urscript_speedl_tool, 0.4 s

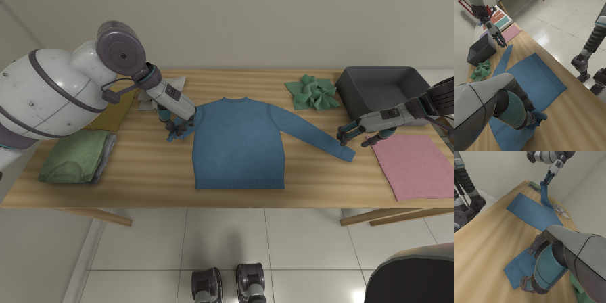R 473 531 349, 0 100 1, -99 0 16, 56, tips 21 19 153, 30 96 154, 6 96 154. L -161 439 335, -27 96 2, -96 -27 1, 0, tips 20 -46 154, 28 -64 155, 6 -61 154. Base. Head -6 60. Camera 1382, 0 86 50, 100 0 0

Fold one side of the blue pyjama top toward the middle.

speedl(in_tool([0.000, 0.000, 0.000, 0.00, 0.00, 0.00]), a=5) # right
rq_move(135) # right
set_thumb([0.000, 0.000, 0.000]) # right
set_index([0.000, 0.000, 0.000]) # right
set_middle([0.000, 0.000, 0.000]) # right
speedl(in_tool([0.003, -0.125, -0.027, -0.12, -0.03, 0.05]), a=5) # left
rq_move(255) # left
set_thumb([0.000, 0.000, 0.000]) # left
set_index([0.000, 0.000, 0.000]) # left
set_middle([0.000, 0.000, 0.000]) # left
set_base([0.000, 0.000, 0.000])
set_head([0.00, 0.00])
